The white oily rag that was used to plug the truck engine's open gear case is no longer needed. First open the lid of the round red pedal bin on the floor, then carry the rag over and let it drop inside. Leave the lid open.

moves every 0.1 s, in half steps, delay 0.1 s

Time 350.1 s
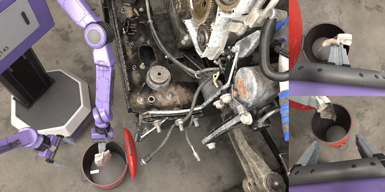C566 R436777299560578484477497403094e350681270 L473781302496578438402484486002e473676393

hold
hold
hold
hold
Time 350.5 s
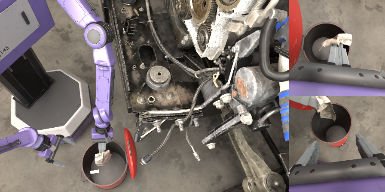C566 R436777299560578484477497403094e350681270 L473781302496578438402484486002e473676393

hold
hold
L500500500500500500540
L500500500500500500540
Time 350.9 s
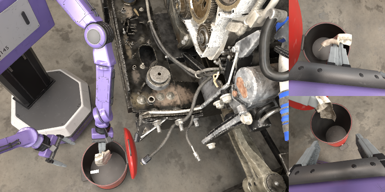C566 R436777299560578484477497403094e350681270 L473781302496578438402484486002e473676393

L500500500500500500540
L500500500500500500515
hold
hold
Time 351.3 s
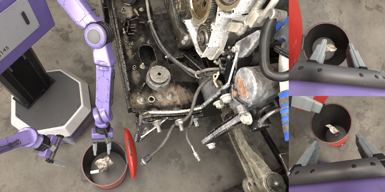C566 R436777299560578484477497403094e350681270 L473781302496578438402484486052e473676393

L500498500500500500514
L502480504498502501500
L503452512497504503514
L507426516
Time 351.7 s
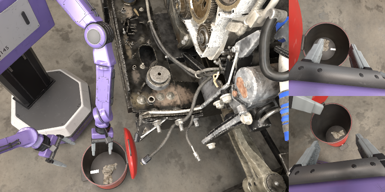C566 R436777299560578484477497403094e350681270 L474779302495578438402483487080e474674393

L513410523496504502514
L513410523
L512422521
L507444515
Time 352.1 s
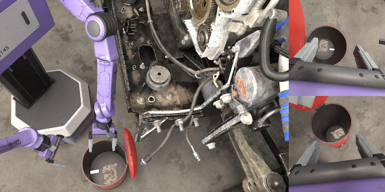C566 R436777299560578484477497403094e350681270 L475767305493577436402482489094e476656390

hold
L500484504
hold
L500498500
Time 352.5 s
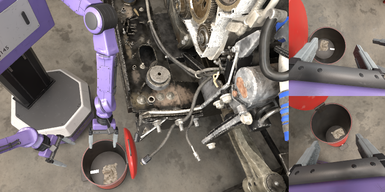C566 R436777299560578484477497403094e350681270 L476761306493577436402482489094e476651390

hold
hold
L500500500
hold
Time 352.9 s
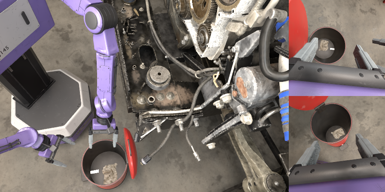C566 R436777299560578484477497403094e350681270 L476761306493577436402482489094e477651390

hold
hold
hold
hold
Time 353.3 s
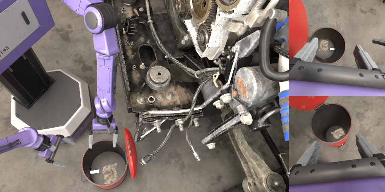C566 R436777299560578484477497403094e350681270 L476761306493577436402482489094e477651390

hold
hold
hold
hold
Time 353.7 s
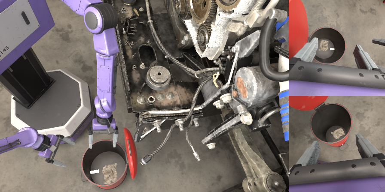C566 R436777299560578484477497403094e350681270 L476761306493577436402482489094e477651390

done
